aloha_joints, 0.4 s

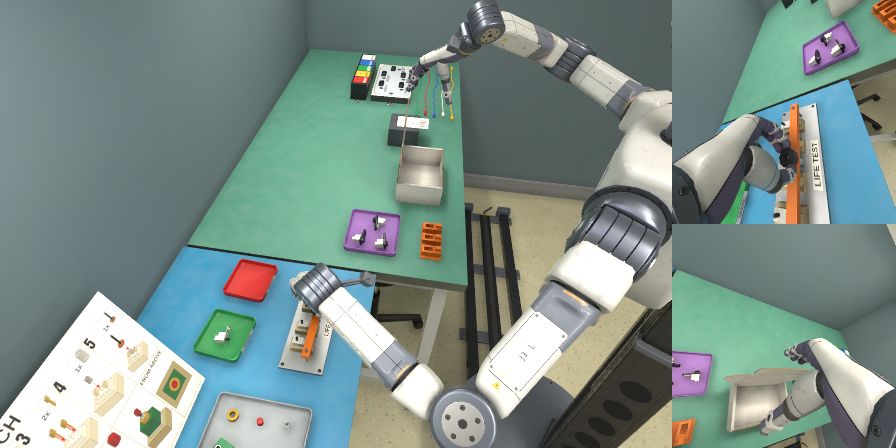R joints 93 35 -68 99 -117 95 -122, 599 -126 374, 0 0 -100, 100 0 0, 96, tips 15 -12 123, 21 106 124, 4 106 125, -13 107 122, -28 104 102. L joints 9 54 -4 95 73 -66 -31, 515 408 69, 0 0 -100, -82 57 0, 26, tips 16 -28 123, 23 -69 125, 6 -69 124, -10 -40 65, -21 -39 58. Torso joints 719. Camera 81 846 886, 48 -56 -67, -76 -66 0
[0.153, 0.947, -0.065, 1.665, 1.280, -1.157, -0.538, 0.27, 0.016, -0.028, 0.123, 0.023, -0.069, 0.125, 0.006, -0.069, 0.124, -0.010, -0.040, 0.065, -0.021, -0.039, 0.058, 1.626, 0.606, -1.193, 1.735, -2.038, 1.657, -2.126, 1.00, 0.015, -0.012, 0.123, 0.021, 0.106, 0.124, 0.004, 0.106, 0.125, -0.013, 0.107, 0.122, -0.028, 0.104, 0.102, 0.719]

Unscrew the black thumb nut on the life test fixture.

[0.150, 0.944, -0.066, 1.664, 1.277, -1.152, -0.540, 0.15, 0.017, -0.043, 0.119, 0.022, -0.063, 0.123, 0.006, -0.062, 0.122, -0.010, -0.040, 0.064, -0.021, -0.039, 0.058, 1.627, 0.607, -1.193, 1.736, -2.038, 1.658, -2.125, 1.00, 0.015, -0.012, 0.123, 0.021, 0.106, 0.124, 0.004, 0.106, 0.125, -0.013, 0.107, 0.122, -0.028, 0.104, 0.102, 0.719]
